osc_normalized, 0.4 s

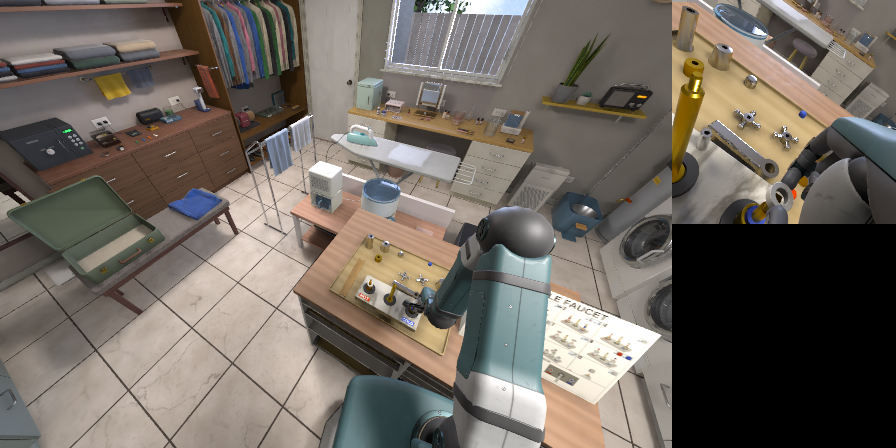R 480 25 105, 3 17 -99, 98 -22 0, 9, tips 17 28 106, 18 62 108, 6 44 67. Base. Camera 17 199 941, 66 22 -71, 32 -95 0

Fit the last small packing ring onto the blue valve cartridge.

[-0.001, 0.002, -0.019, 0.000, 0.000, 0.000, 0.88, 0.002, 0.008, -0.004, 0.000, 0.000, 0.000, 0.000, -0.006, -0.001, 0.000, 0.000, 0.000]
